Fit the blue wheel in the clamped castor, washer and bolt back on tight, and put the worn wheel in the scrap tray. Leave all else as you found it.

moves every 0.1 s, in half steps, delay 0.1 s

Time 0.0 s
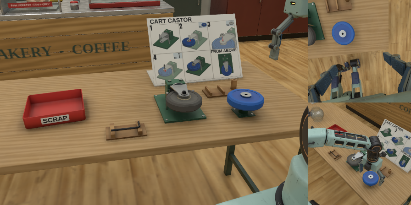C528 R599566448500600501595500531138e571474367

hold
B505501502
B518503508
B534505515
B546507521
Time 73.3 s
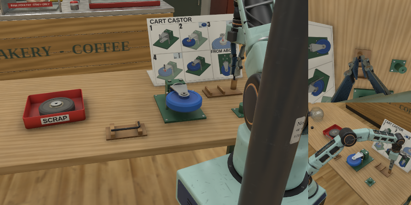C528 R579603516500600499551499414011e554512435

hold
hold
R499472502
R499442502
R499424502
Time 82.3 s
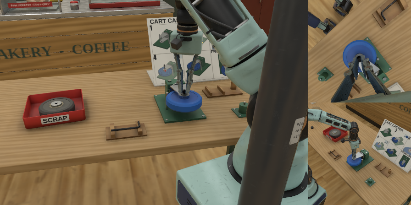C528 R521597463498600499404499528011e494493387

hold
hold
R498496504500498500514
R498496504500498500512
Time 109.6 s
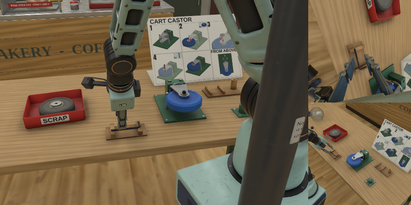C528 R469607430489586549482450585036e509476354

hold
R497526503500506500480
R493550506500508500500
R494548510500506500500
R497528512500502500500
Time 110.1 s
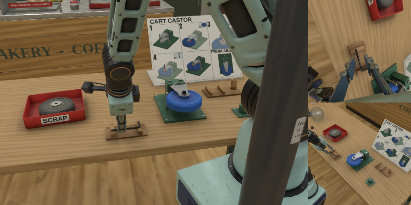C528 R469613431491587549485450585027e502480353

R500520511
R498520510
R497512507
hold
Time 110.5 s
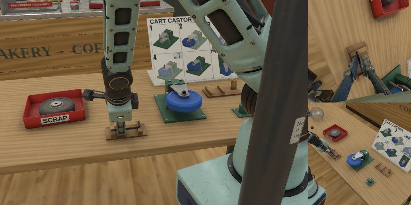C528 R468618433492587549486450585016e495485354

R499502502
R500502500500500500484
hold
hold
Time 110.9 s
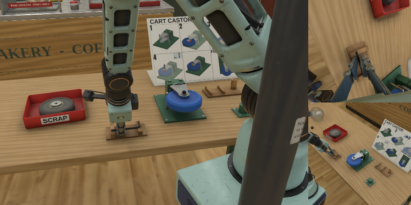C528 R468619433492587549486450585013e495485354

hold
hold
hold
R500478500
R500456500
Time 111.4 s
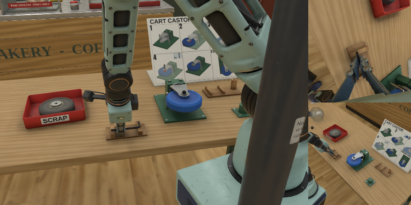C528 R468619434492587549486450585005e495486354

R500446500
R500454500
R500472500
R500490500
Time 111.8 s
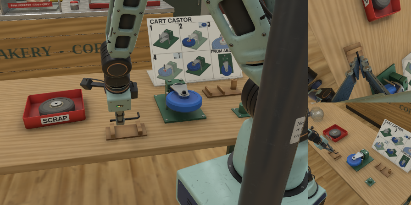C528 R468609434492587549486450585005e506478357

hold
hold
R512488512489508500500e531486541
R525474523477516499500e561476573
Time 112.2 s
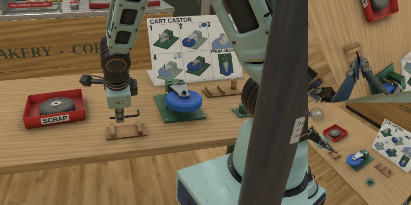C528 R468607434492587549486450585005e507477357

R532464528470518500500
R533460529467520501500
R541450537461528501500
R549442544454532502500
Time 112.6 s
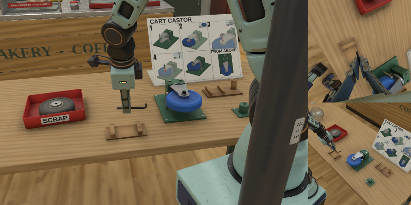C528 R474600439497594533498467594005e520473371

R555446551446534506500
R559458557441536512500
R563476563435540525500
R569488568433544535500
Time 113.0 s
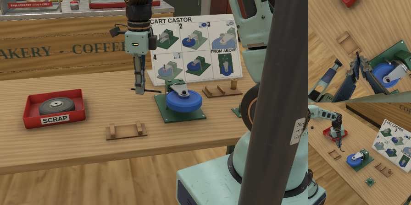C528 R486589450496600495522506597005e524476386

R572498571434546540500
R572500571434546540500
R570502570432544539500
R567504567437542537500
